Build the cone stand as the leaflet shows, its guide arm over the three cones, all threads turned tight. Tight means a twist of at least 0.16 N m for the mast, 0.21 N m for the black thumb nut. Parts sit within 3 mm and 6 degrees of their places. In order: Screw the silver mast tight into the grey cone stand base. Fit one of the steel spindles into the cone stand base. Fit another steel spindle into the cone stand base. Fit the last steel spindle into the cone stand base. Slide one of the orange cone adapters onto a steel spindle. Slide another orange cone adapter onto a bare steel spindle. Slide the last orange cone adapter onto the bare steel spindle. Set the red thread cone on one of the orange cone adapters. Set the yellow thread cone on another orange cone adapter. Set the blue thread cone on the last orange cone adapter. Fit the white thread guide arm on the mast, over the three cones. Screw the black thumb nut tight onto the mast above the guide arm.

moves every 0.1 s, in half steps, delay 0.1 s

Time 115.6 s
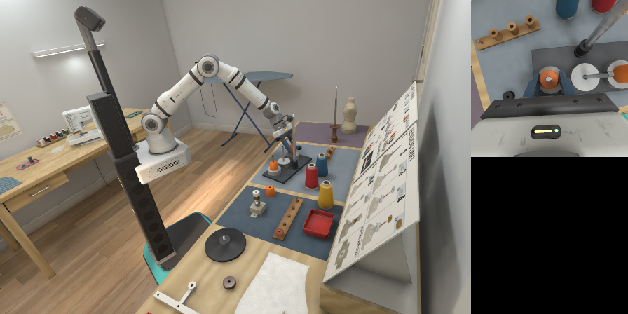C529 R552662534538585463430500428038e462547558

hold
R500500500
hold
R500500500
hold
R500500500500500500516
hold
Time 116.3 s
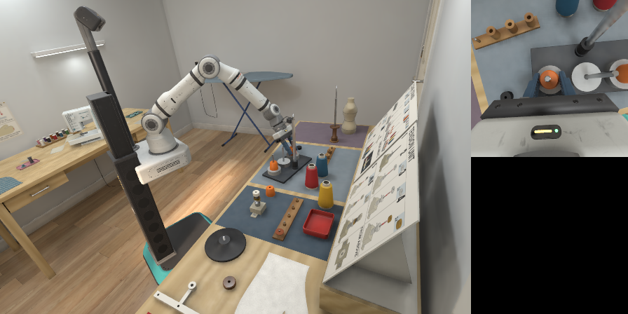C529 R552663534538585463430500428038e463548558

hold
hold
hold
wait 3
R498480500
R500456500500500498505
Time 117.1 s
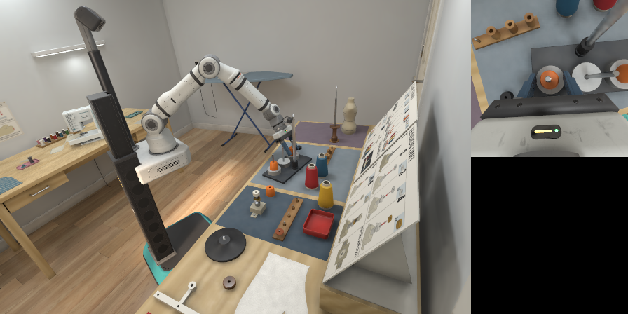C529 R552663534538585463430500428054e463548558

R500428498
R501414494498502498510
R499414487497506495500
R490426478495508493500
R470446459493512492500
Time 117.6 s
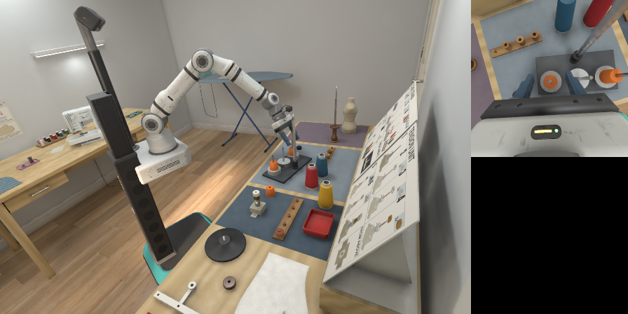C529 R552646533540583461429501429064e456539558

R451460441493514494500
R432478426493516496500
R422490416493518496500
R422506408493520496500
R429514401492520498500
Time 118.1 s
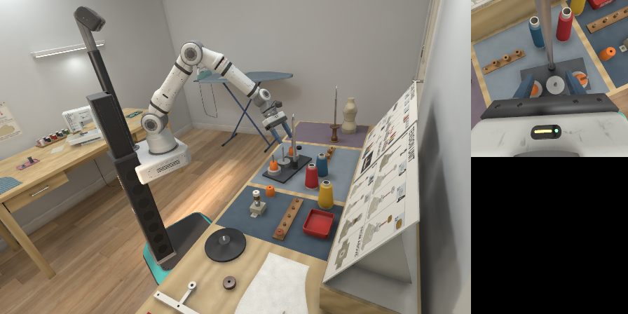C529 R539637518538579452421501439064e447530553

R440526397492520498500
R447530395492522498500
R451538395493522496500
R452542398493522496500
R455544403493520496500
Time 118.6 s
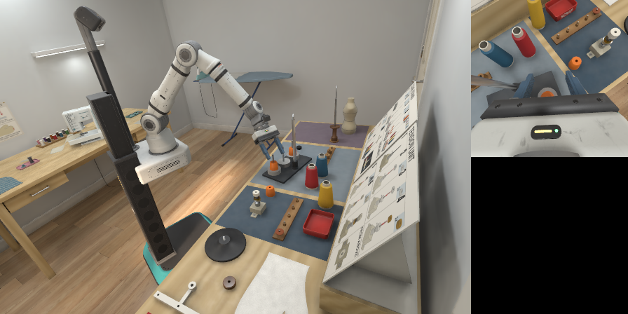C529 R524644492531575441411500454064e446530543

R460542412492518498500
R466538427494516499500
R475534444496512499500
R484522462497508497500
R489514475
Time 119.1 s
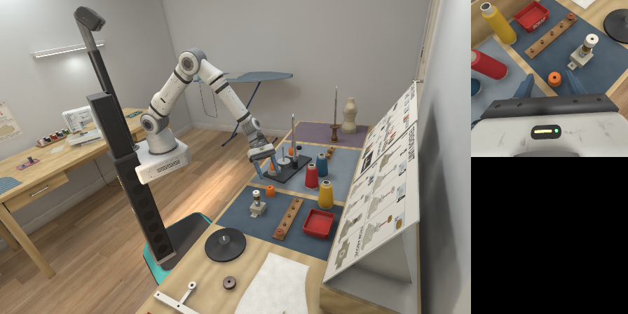C529 R515654472523571434405500467064e450538532

R494506489498502500500
hold
hold
hold
hold
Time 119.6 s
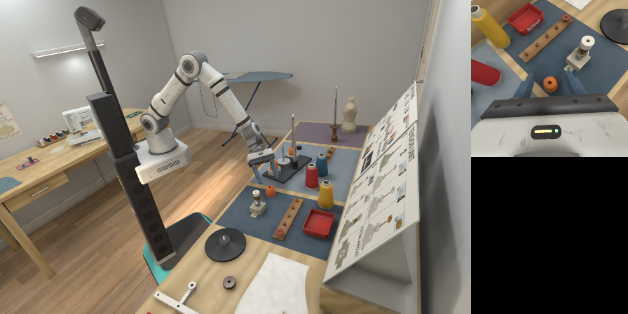C529 R513656468522570432405500469064e450539530

R500512500
R500528498
R503546497
R503554495
R503552497
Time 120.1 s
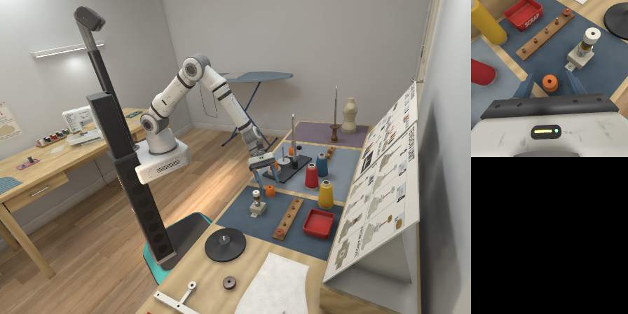C529 R513662468522570432405500469064e453543528

R502544498
R502530498
R502518498
R500508498
hold
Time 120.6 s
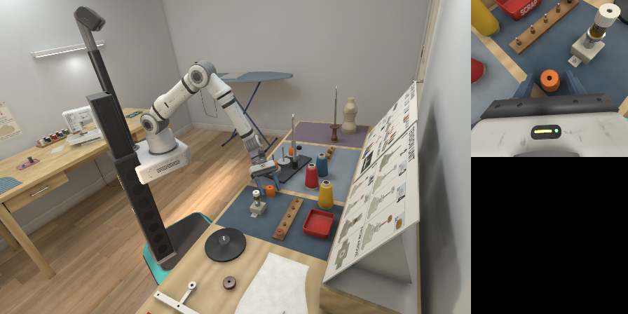C529 R514671467522570432405500469064e457550526

hold
R498500500500500500460
R498500500500500500460
R500500500500500500460
R500500500500500500460
R500500502500500500460
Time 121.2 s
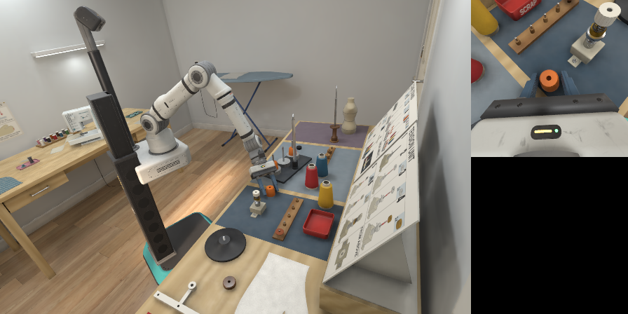C529 R514671467522570432405500469042e457550526

R500500502500500500461
hold
hold
hold
R500480498
R500458502
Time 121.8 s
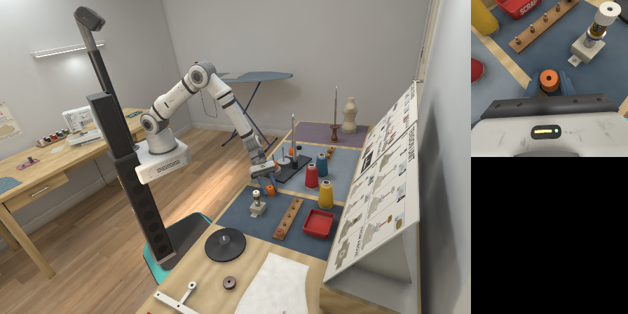C529 R514671467522570432405500469038e458550526

R503432515500496498500
R505418532500492498500
R511412553498486500500
R515414573498482500500
R518422586498480500500
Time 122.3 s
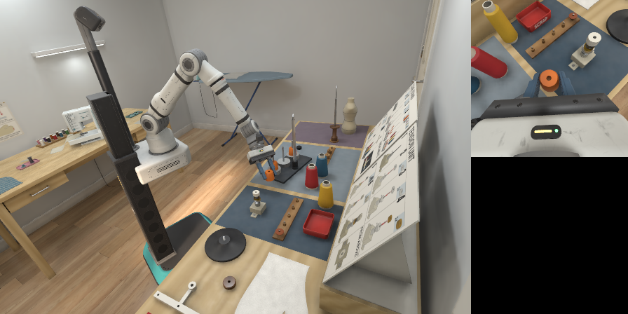C529 R516653475527569433407501462038e450538532

R521428592500478498500
R522436597500476500500
R523442601500476500500
R527460604500476500500
R528478606500476500500
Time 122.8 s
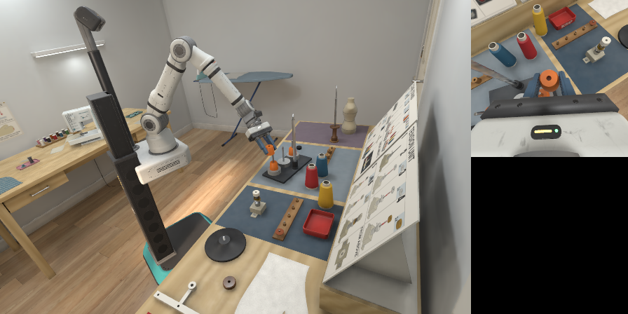C529 R521636499540569440416501445038e440525546

R529498604502478502500
R528510600502480502500
R523516585502482502500
R519514565502484500500
R511510543502490500500
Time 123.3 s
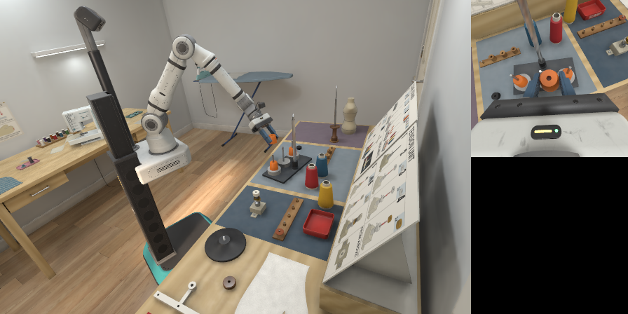C529 R528636524549570448427500431038e439523556

R506508528502494500500
R503504513
hold
hold
hold
hold
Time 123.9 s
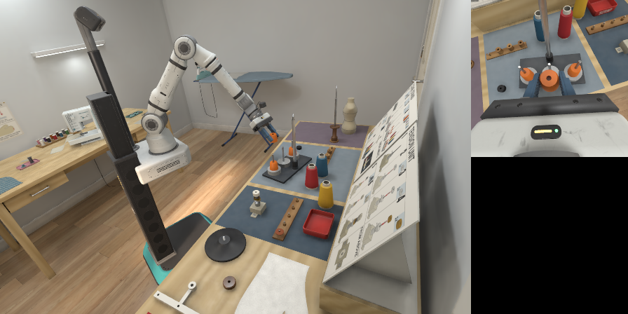C529 R529638529551570451430500428038e440524559

R513502488
R528504475
R541508462
R542510458
R534514466
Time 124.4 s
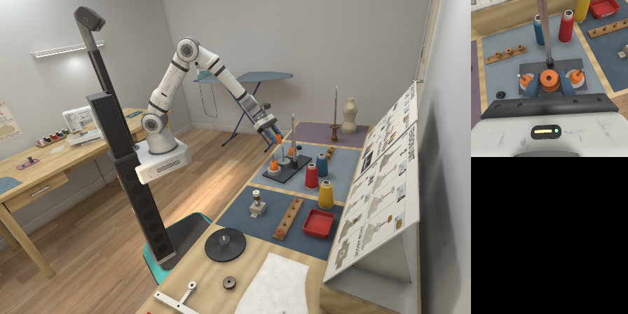C529 R535639523551570451430500428038e443526557

R521518478
R510520492
R503524497
R500538500
R500556500
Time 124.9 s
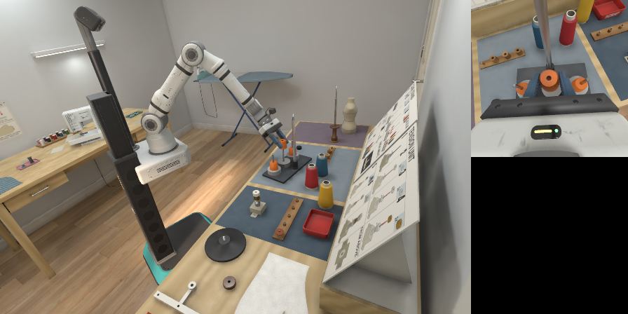C529 R539644519551570450430500428038e449531554

R500568500
R500568500
R498556500
R500540500
R500524500
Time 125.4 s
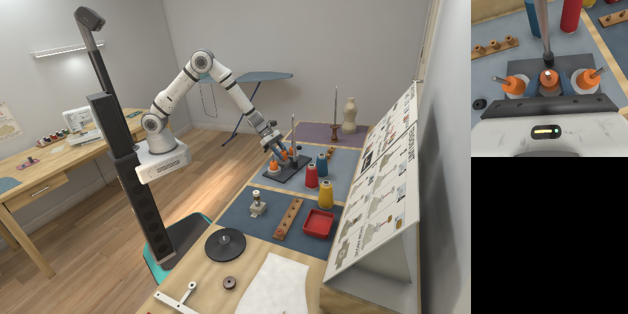C529 R539660519551570450430500428038e457540553

R500514500
R498506500
hold
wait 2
R500500500500500500517
hold
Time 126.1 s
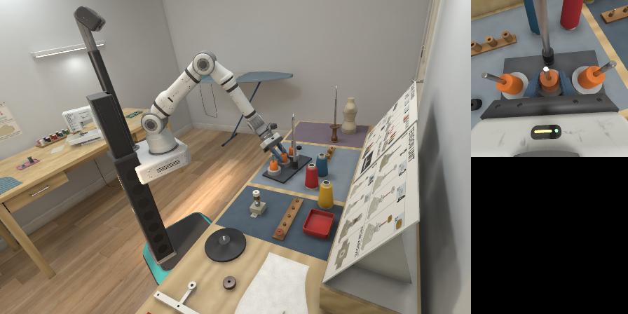C529 R539662519551570451430500428038e459543553

hold
hold
hold
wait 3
R500480500
R500458500
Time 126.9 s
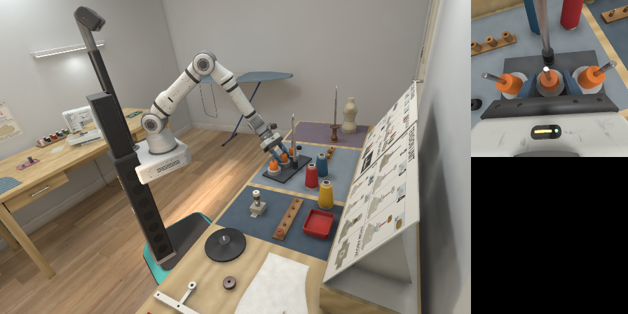C529 R539663519551570451430500428055e459543553

R502434498500498500500
R506426493500494500521
R510428484500488502500
R506436473501482504500
R493446458505476507500
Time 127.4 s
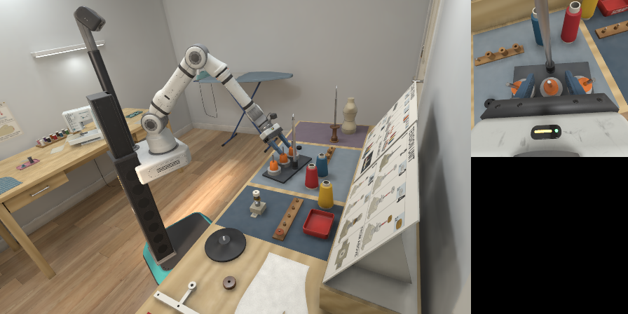C529 R540648518553570453433500426067e451534552

R477454444506470509500
R468466430506466511500
R472478422504466509500
R491488427503470505500
R509496437502476502500
